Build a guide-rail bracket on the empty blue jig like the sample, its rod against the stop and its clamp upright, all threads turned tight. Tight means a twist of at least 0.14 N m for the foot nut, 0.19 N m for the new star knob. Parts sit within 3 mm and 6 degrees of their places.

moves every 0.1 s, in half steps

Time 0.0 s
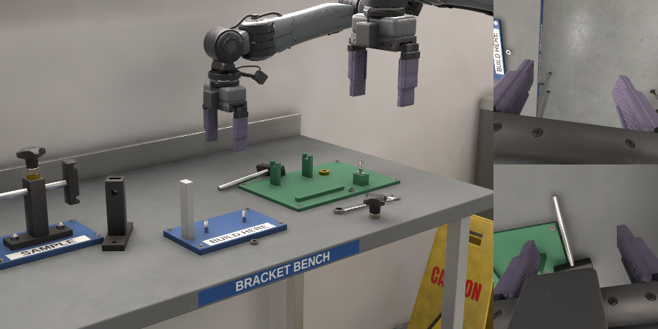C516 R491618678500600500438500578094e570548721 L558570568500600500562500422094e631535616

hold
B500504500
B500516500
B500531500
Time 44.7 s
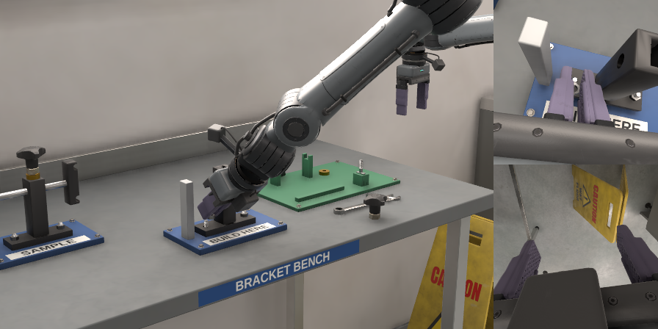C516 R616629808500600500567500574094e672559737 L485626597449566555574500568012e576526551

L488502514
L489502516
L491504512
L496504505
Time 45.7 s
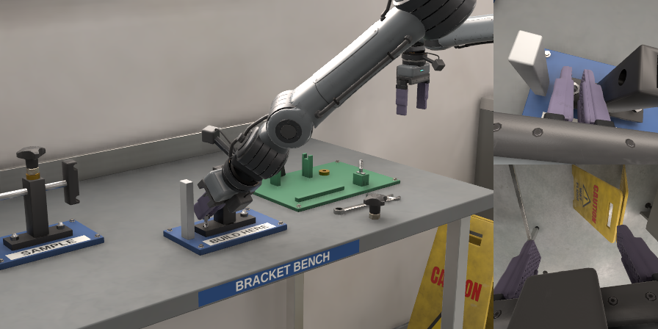C516 R616629808500600500567500574094e672559737 L483628600450566555574499568012e574529554

L500506500
L500508500
L500508500
L500510500
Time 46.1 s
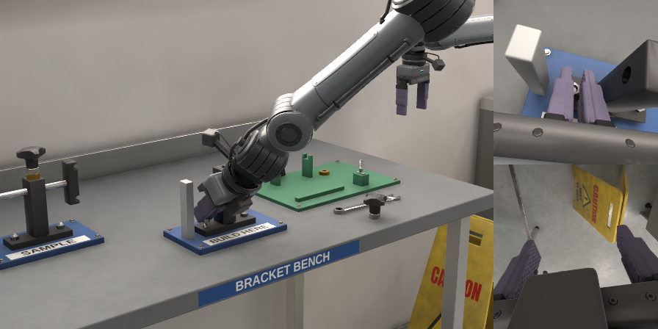C516 R616629808500600500567500574094e672559737 L483629600450566555574499568012e574530555

L500508500
L500506500
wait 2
L500502500500500500510
L498502501500500500505
hold
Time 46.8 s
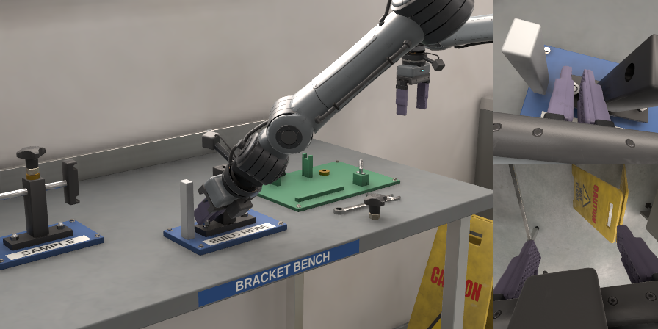C516 R616629808500600500567500574094e672559737 L483630600450566555574499568012e574531556

hold
hold
hold
hold
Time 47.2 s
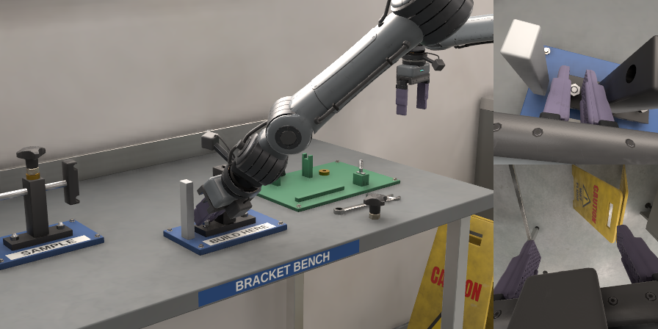C516 R616629808500600500567500574094e672559737 L483630600450566555574499568017e574531556

L502500499
hold
hold
hold
L503500486
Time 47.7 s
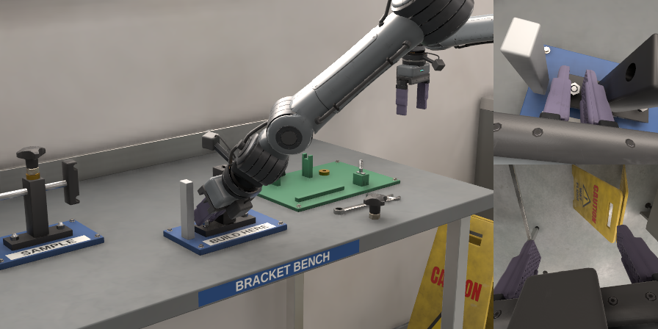C516 R616629808500600500567500574094e672559737 L483630600450566555574499568017e574531556

L511500475
L515498486
L512498504
L492500529
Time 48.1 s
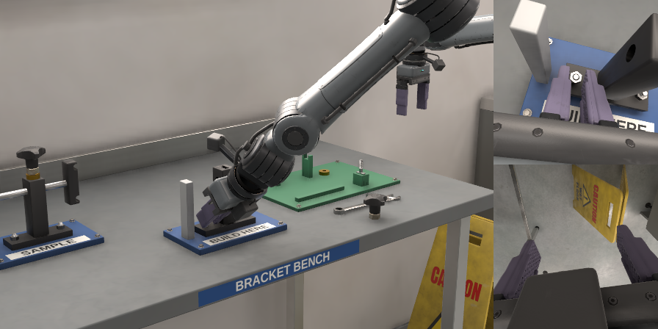C516 R616629808500600500567500574094e672559737 L485630597450566555574500568017e575529554

L476500541
L473500528
L483502503
L506504471
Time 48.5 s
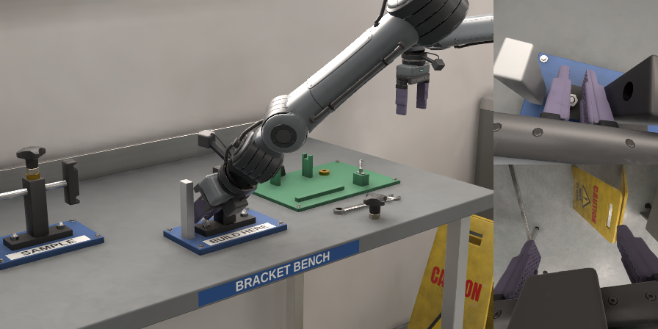C516 R616629808500600500567500574094e672559737 L481630602450566555574499568017e572531557

L524500459
L530502472
L519500496
L493498527
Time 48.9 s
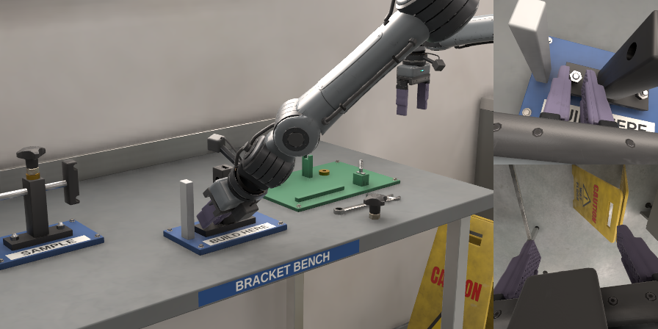C516 R617629807500600500567500574094e672559737 L486630597450566555574499568017e575529554

L476500541
L473500526
L484502500
L506502471e509502495
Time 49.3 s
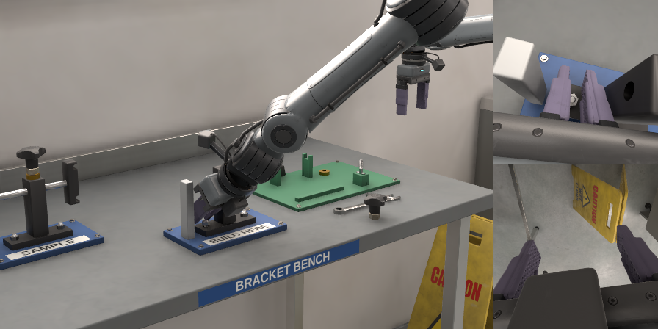C516 R616629808500600500567500574094e672559737 L481630602450566555574499568017e572531557

L526500461
L531504474
L520502495
L493498527
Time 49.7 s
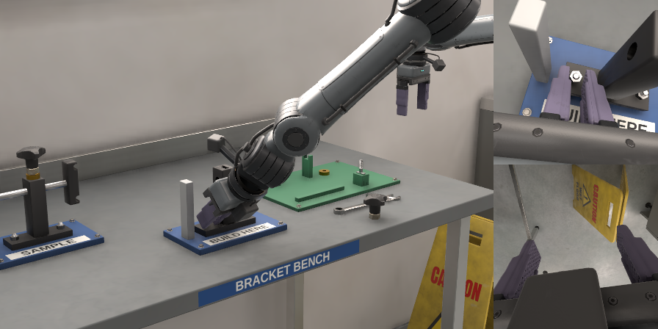C516 R617629807500600500567500574094e672559737 L486631597450566555573499568017e576530554

L476500541
L473502526
L484502500
L504500472
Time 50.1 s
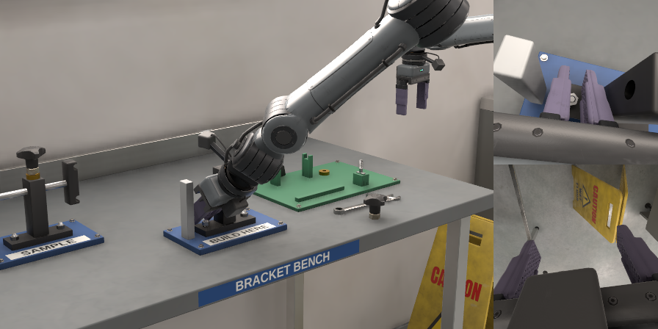C516 R616629808500600500567500574094e672559737 L481631602450566555574499568017e572532558

L524500459
L531504474
L525506492
L494500525
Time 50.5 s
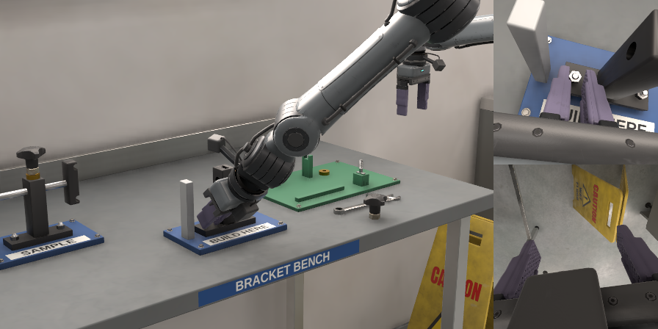C516 R617629807500600500567500574094e672559737 L486631597450566555574499568017e575530554

L473500540
L472500527
L484502500
L506502471
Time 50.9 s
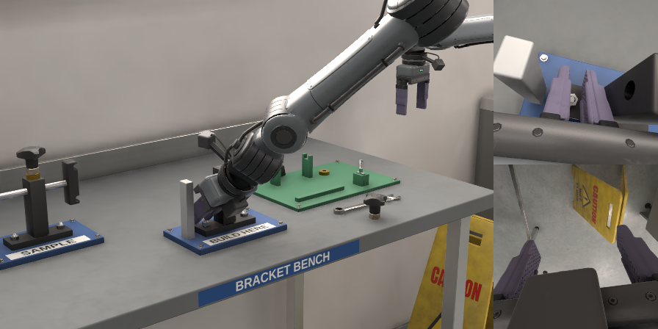C516 R616629808500600500567500574094e672559737 L481631602450566555574499568017e572532558

L523500460
L530504472
L522502494
L495498526
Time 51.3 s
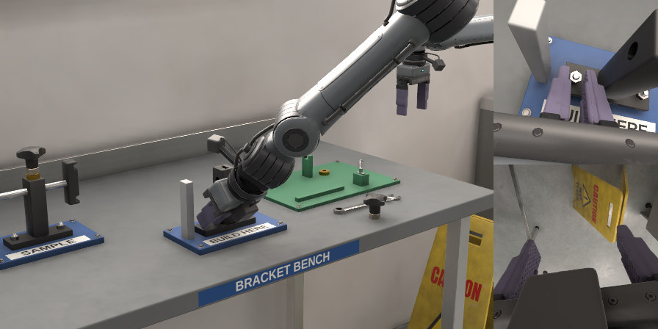C516 R617629807500600500567500574094e672559737 L486631597450566555574499568017e575530554

L474500542
L473502528
L484502500
L506502471
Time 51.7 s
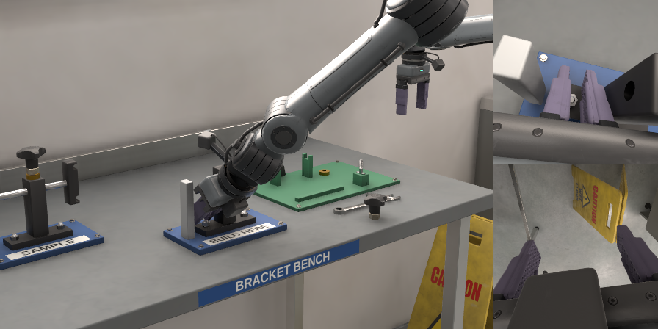C516 R616629808500600500567500574094e672559737 L481631602450566555574499568017e572532558

L523500460e521494480
L530502472
L522502494
L494498525
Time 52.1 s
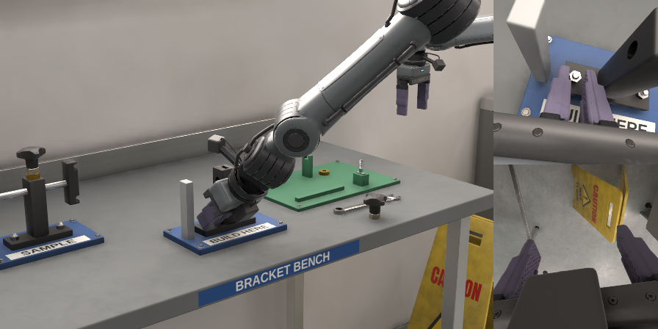C516 R617629807500600500567500574094e672559737 L486631597450566555574499568017e576530554

L474500542
L472502527
L484502500
L506500471
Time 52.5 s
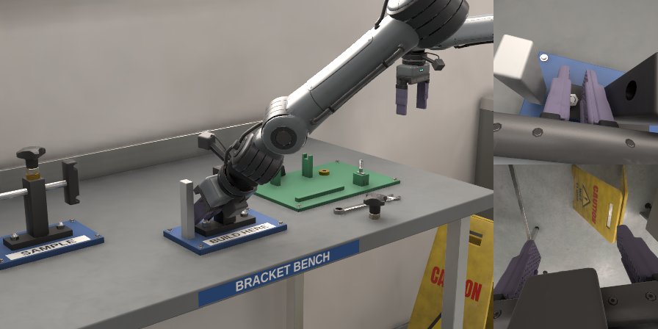C516 R616629808500600500567500574094e672559737 L481631602450566555574499568017e572532558

L524500459
L530504472
L520502495
L495498526
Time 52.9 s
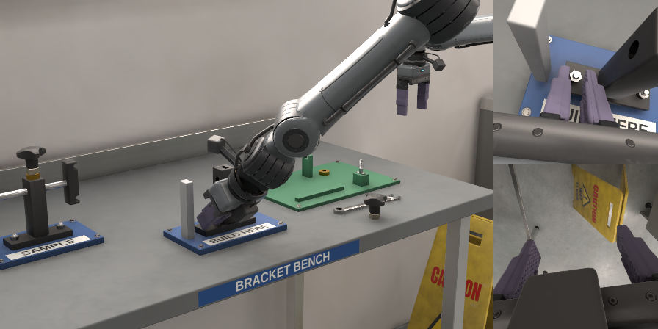C516 R617629807500600500567500574094e672559737 L486631597450566555574499568017e575530554

L474500542
L473502526
L484502500
L506502471
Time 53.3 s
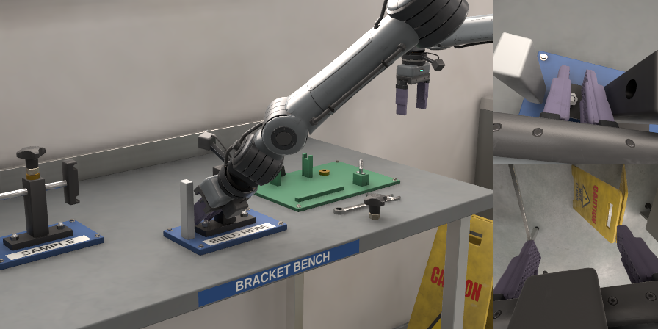C516 R616629808500600500567500574094e672559737 L481631602450566555574499568017e572532558

L523498460
L528504469
L518504484
L505498501
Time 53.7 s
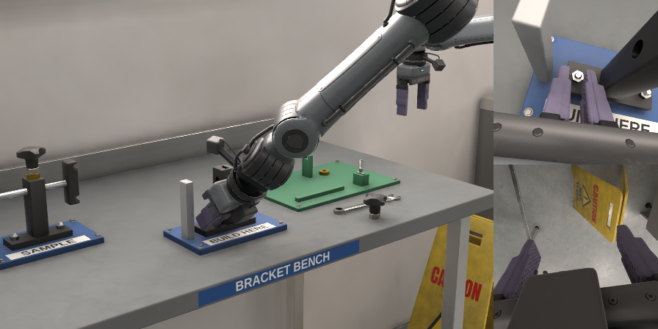C516 R617629807500600500567500574094e672559737 L485631596450566555574499568017e575530554

hold
hold
hold
L504500502
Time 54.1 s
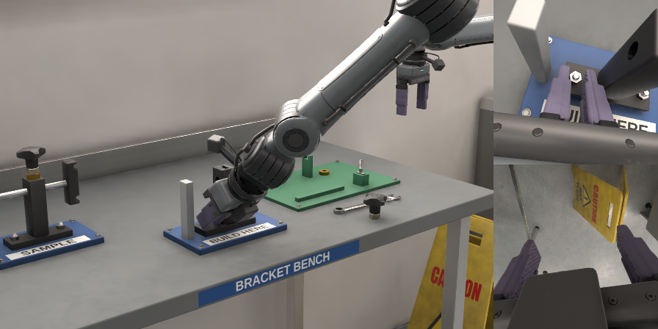C516 R616629808500600500567500574094e672559737 L485631597450566555574499568017e575530554

L503500510
L488500523
L472500535
L471502529
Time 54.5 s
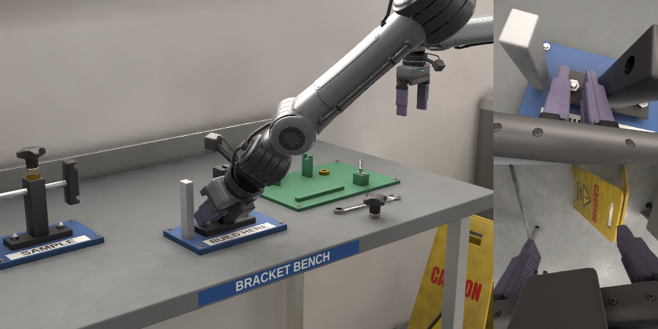C516 R616629807500600500567500574094e672559737 L483631600449567555573500568017e573531556

L483502503
L506500471
L522498459e521494480
L530504472e525496480
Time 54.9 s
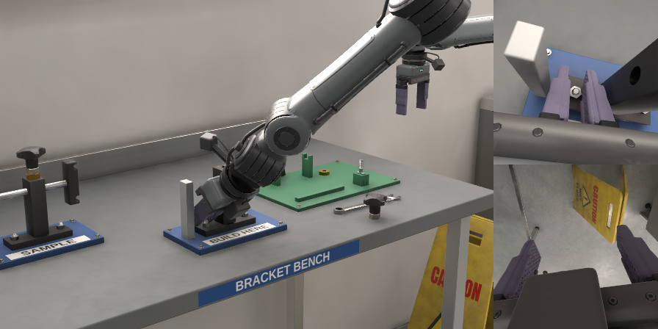C516 R616628808500600500567500574094e672559737 L483631599450566556574499567018e574531556

L520502495
L493498527
L474500539
L472502527
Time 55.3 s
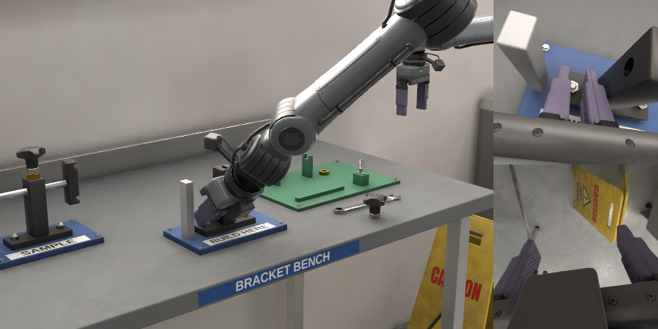C516 R616629807500600500567500574094e672559737 L483631601449566555573500568017e574532556

L482502501
L505500474
L526500461
L533504473
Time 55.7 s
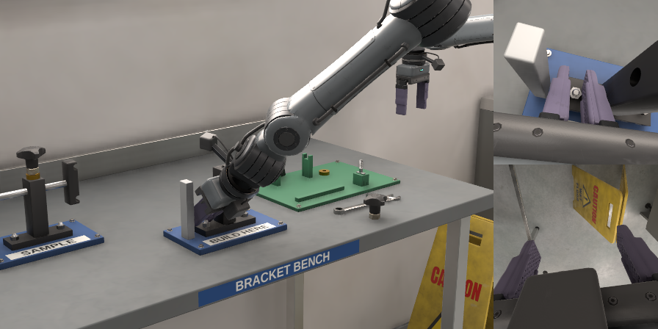C516 R616628808500600500567500574094e672559737 L483631599450566556574499567017e574531556

L521504492
L494500525
L473500540
L473500528
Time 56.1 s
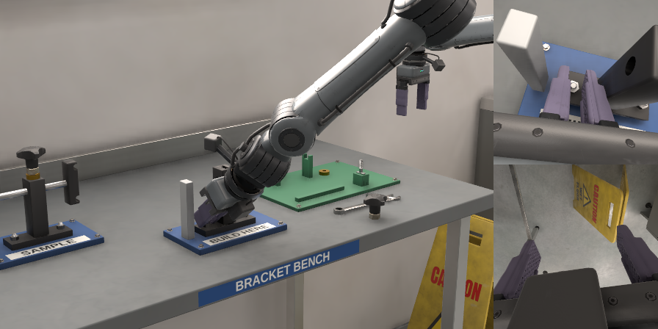C516 R616629807500600500567500574094e672559737 L483631601449566555574500568017e574532557

L484502500
L506502468
L524500459
L530504472
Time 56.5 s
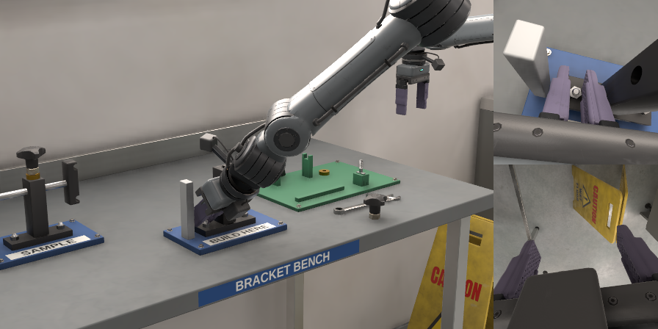C516 R616628808500600500567500574094e672559737 L483631599450566556574499567018e574531556

L522502494
L497500525
L474500539
L472500527
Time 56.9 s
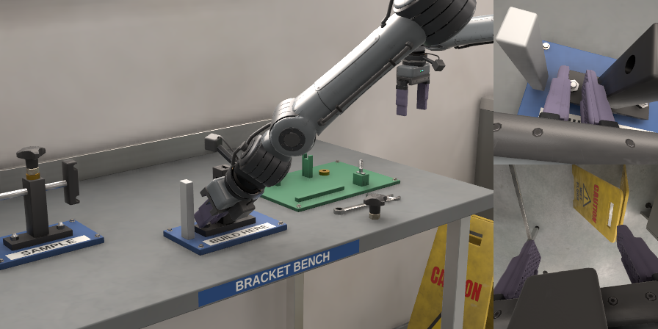C516 R616629807500600500567500574094e672559737 L483631600449567555573500568017e574531556

L481502504
L505502474
L526500461
L530502472e525494480
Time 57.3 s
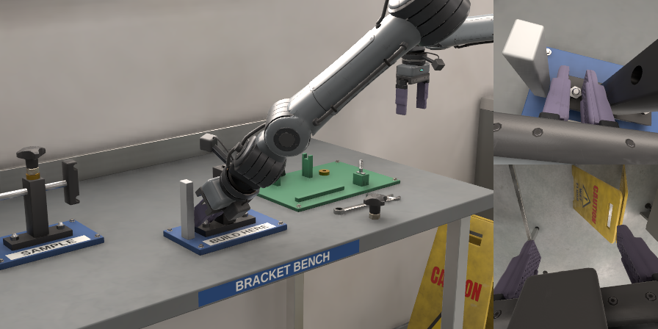C516 R616628808500600500567500574094e672559737 L483631599450566556574499568017e573531556

L522502494
L497500525
L476500541
L472500527
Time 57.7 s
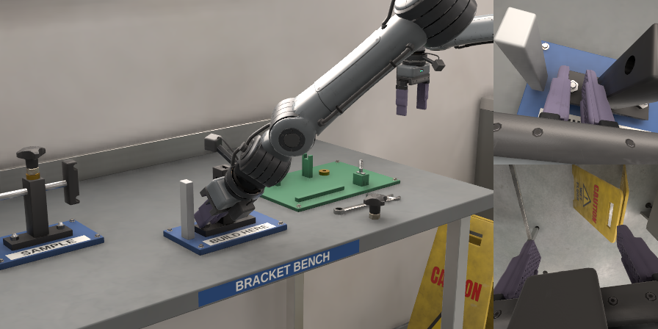C516 R616629807500600500567500574094e672559737 L483631601449567555573500568017e574532557

L482500501
L505502474
L523500460
L530504468
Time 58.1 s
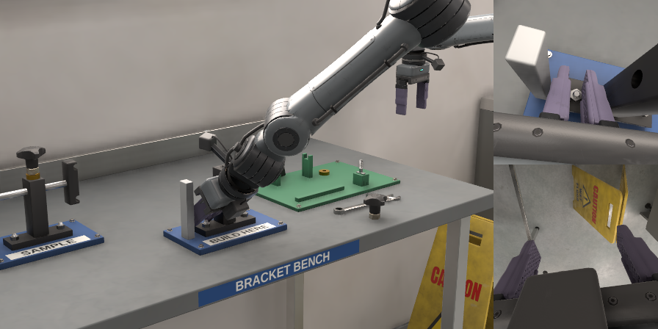C516 R616628808500600500567500574094e672559737 L482630600449565557574499567018e574532557

L529510478
L521514492
L502502508
hold
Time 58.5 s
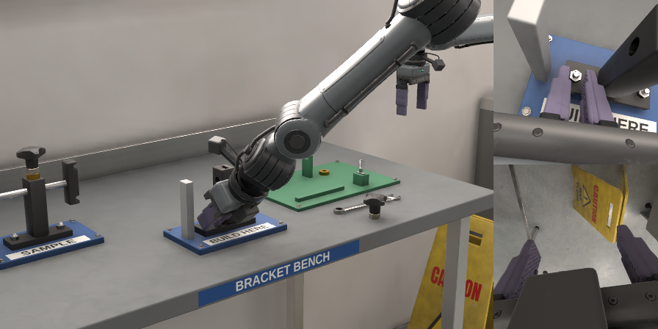C516 R616629808500600500567500574094e672559737 L486631597450566556574499568017e576531554

hold
L497500502
L492500507498500501500
L490500511
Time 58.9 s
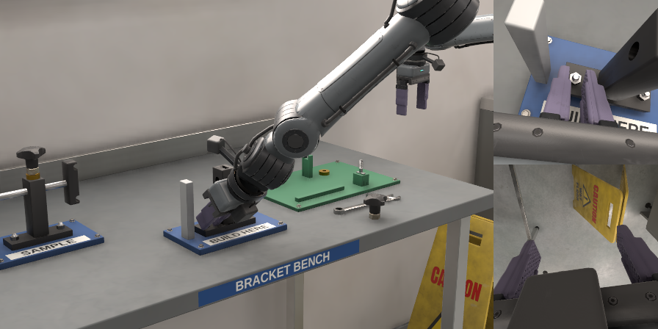C516 R616629808500600500567500574094e672559737 L485631597449566555574500568017e575531555

L489500513
L488500512
L494500506
L499500503
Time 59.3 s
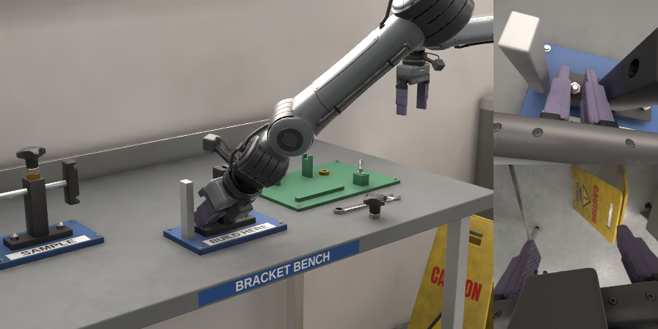C516 R616629808500600500567500574094e672559737 L483631600449566555574500568017e574532556

hold
L500500500500500500483
hold
hold
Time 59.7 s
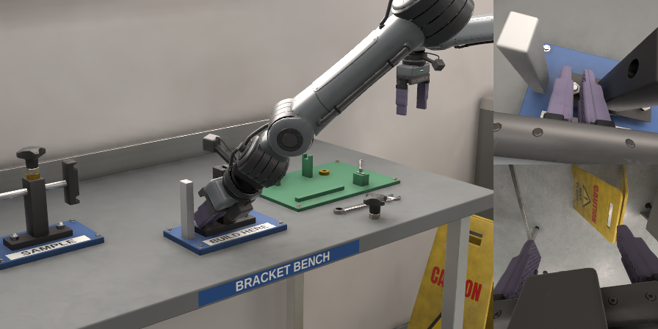C516 R616629808500600500567500574094e672559737 L483631600449566555574500568012e574532556

hold
L500500500500504500500
L501500502500516500500
L502502503500530500500
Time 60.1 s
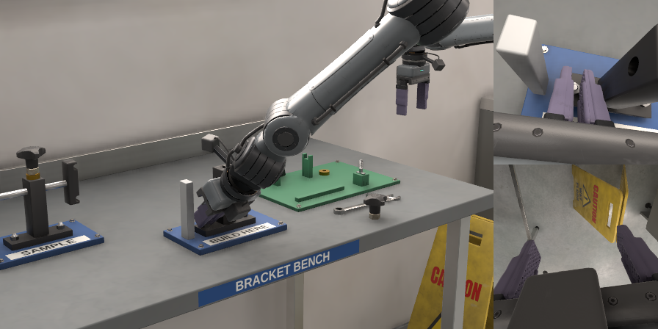C516 R616629808500600500567500574094e672559737 L483631600454566559579500561012e572531557

L504502502500538500500
L504502502500538500500
L504502502497538499500
L504504502498538501500
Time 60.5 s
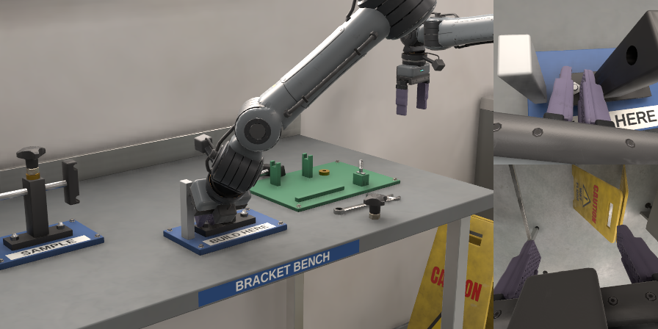C516 R616629808500600500567500574094e672559737 L484631600472567569593500537013e562530565

L505504501500536500500
L504504500500532500500
L501502502498526501500
hold
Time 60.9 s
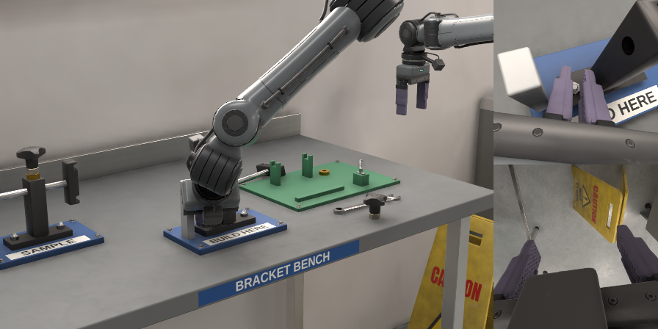C516 R617629808500600500567500574094e672559737 L484631600487566574598500518013e553533582

L498502501
L498502501498502501500
hold
hold
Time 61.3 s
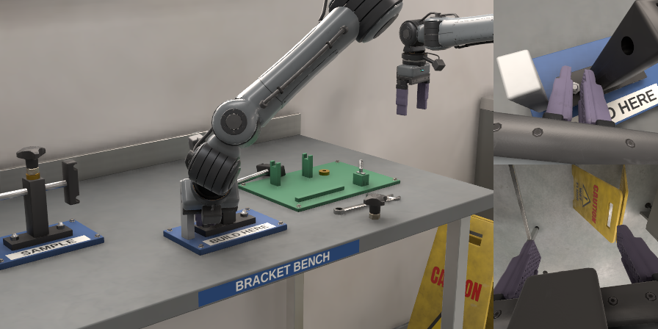C516 R617629808500600500567500574094e672559737 L484631600488567574599500517013e552534584

L498502501498500501510
L498502501498500501504
hold
hold
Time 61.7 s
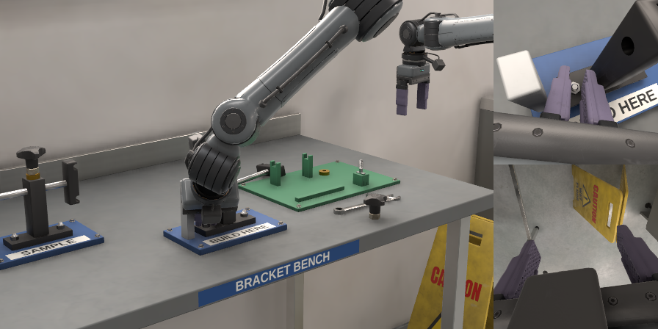C516 R617629808500600500567500574094e672559737 L485631600488567573599500517017e552533583

hold
L498500501
hold
hold
L500480488e504472453
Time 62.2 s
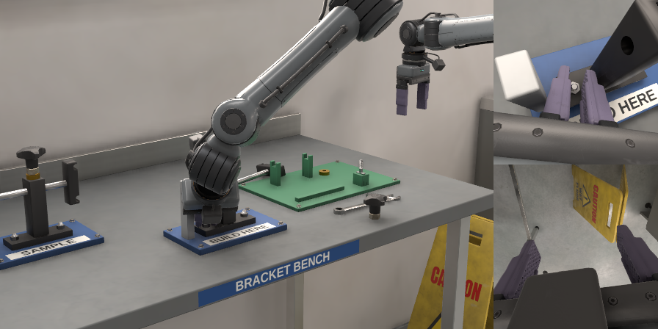C516 R617629808500600500567500574094e672559737 L485631600488567573599500517017e552533583

L505460478e511448414
L519456463497498499500e526438400
L535464462497494499500e536438401
L543470467495494499503e535434415
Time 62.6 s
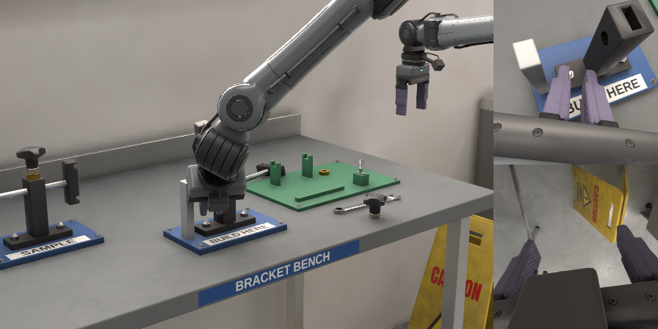C516 R616629808500600500567500574094e672559737 L489623594486568572598500519017e558521562

L548476494493494500500e523430434
L553478522493494500500e510424454
L562482537495492499505e496420474
L571484551493490497500
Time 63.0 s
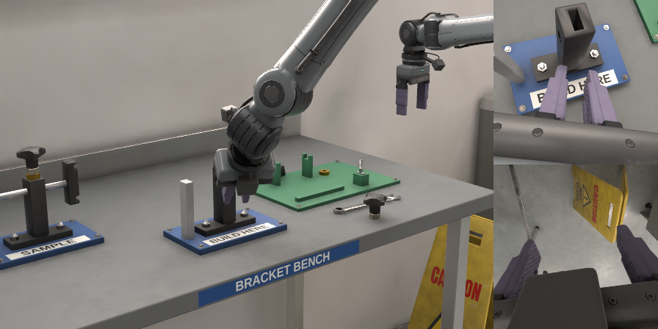C516 R616629808500600500567500574094e672559737 L500618596483572567597501524022e560504552

L579486569491486496503
L583488583488486496500
L583490587487484494500
L581490587487484494500
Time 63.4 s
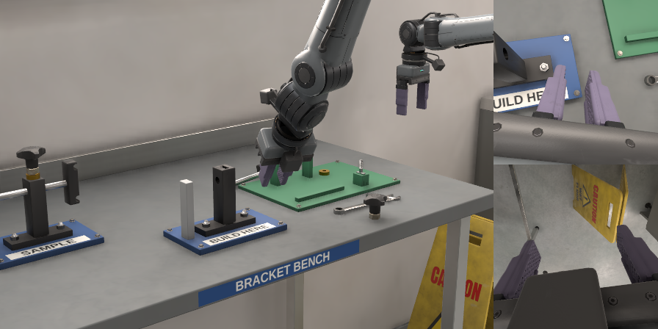C516 R616629808500600500567500574094e672559737 L517616613478579558594500535025e555490553

L579492588487484494504
L576494590486484492500
L573496594486484492500
L572496592486484492500
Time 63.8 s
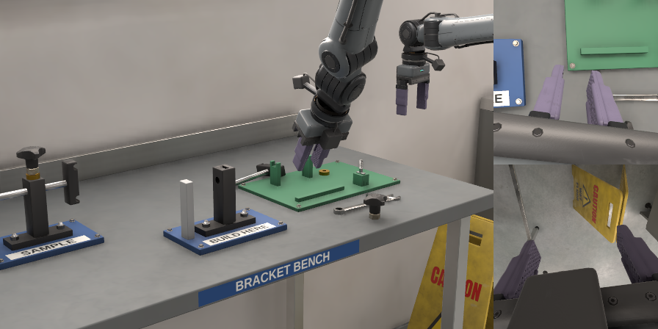C516 R616629808500600500567500574094e672559737 L534614632476585546589500546029e557495553

L572498592486484492500
L570498593486486492500
L571500595489486493500
L570502596489486493500
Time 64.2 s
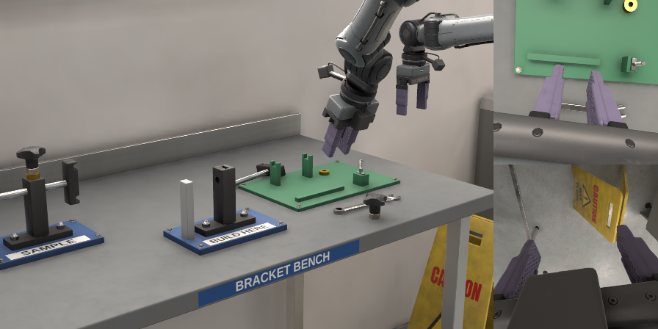C516 R616629808500600500567500574094e672559737 L550614653476591535583500556029e564520556

L570506596489488493500
L558510584491490494500
L544514565495494496500
L526512536496496498500
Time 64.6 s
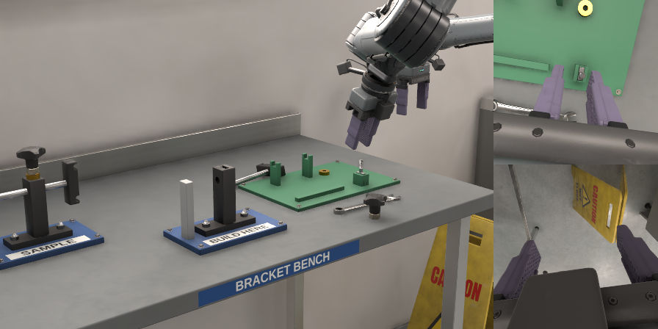C516 R617629808500600500567500574094e672559737 L563616671478593528578500562029e570543573

L512506512
hold
hold
hold
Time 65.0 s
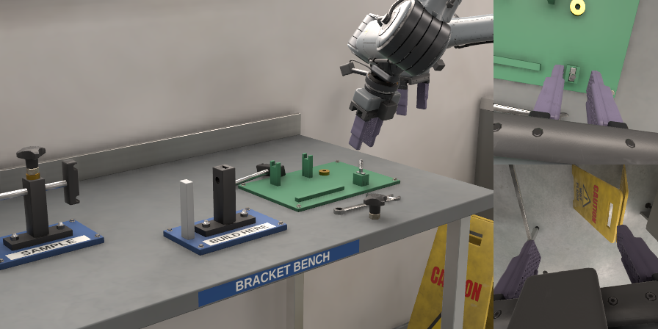C516 R616629808500600500567500574094e672559737 L564616673478594527578500563029e571546575

hold
L500512500499502498495
L499526498496502498492
L499538498496502498500
